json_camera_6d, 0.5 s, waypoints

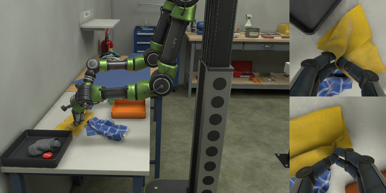R -326 58 1548, -3 93 37, 35 -34 87, 0, tips 0 -7 145, 12 4 147, -12 2 146. L -348 129 1361, -20 80 57, -55 -57 61, 0, tips 0 7 145, 12 -4 147, -12 -2 147. Base. Camera 686, 1 -93 -37
{"right": {"position": [-0.326, 0.058, 1.548], "rotation": [-0.935, -0.155, 0.318, 0.353, -0.341, 0.871], "gripper": 0.000, "thumb": [0.000, -0.007, 0.145], "index": [0.012, 0.004, 0.147], "middle": [-0.012, 0.002, 0.146]}, "left": {"position": [-0.348, 0.129, 1.361], "rotation": [-0.813, 0.189, -0.551, -0.548, -0.571, 0.611], "gripper": 0.000, "thumb": [0.000, 0.007, 0.145], "index": [0.012, -0.004, 0.147], "middle": [-0.012, -0.002, 0.147]}, "base": [0.000, 0.000, 0.000]}

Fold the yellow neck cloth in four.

{"right": {"position": [-0.327, 0.086, 1.561], "rotation": [-0.938, -0.138, 0.318, 0.347, -0.346, 0.872], "gripper": 0.000, "thumb": [0.000, 0.013, 0.134], "index": [0.012, -0.013, 0.137], "middle": [-0.012, -0.015, 0.137]}, "left": {"position": [-0.349, 0.153, 1.370], "rotation": [-0.812, 0.193, -0.551, -0.549, -0.572, 0.609], "gripper": 0.000, "thumb": [0.000, -0.015, 0.133], "index": [0.012, 0.013, 0.138], "middle": [-0.012, 0.017, 0.138]}, "base": [0.000, 0.000, 0.000]}
